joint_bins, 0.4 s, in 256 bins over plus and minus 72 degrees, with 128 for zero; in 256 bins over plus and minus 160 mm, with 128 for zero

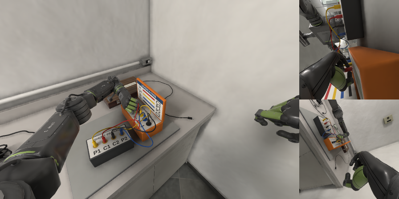R joints 47 47 2 132 -90 94 161, 386 -198 1191, 47 12 -87, 26 93 27, 14, tips 17 27 106, 17 68 108, 6 44 74, -10 40 66, -21 39 60. L joints 73 34 -73 31 -38 114 6, 529 232 995, 21 -85 -49, 94 31 -13, 3, tips 17 -34 106, 18 -60 108, 6 -44 70, -10 -41 61, -21 -40 56. Torso joints 459. Base. Camera 104 29 1440, 74 26 -63, 33 -94 0

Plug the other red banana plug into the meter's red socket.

128 128 128 128 128 128 128 37 128 128 128 128 128 128 128 128 128 128 128 128 128 128 128 128 128 128 128 128 128 128 25 128 128 127 128 128 128 128 128 129 128 128 131 128 128 129 128 128 128 128
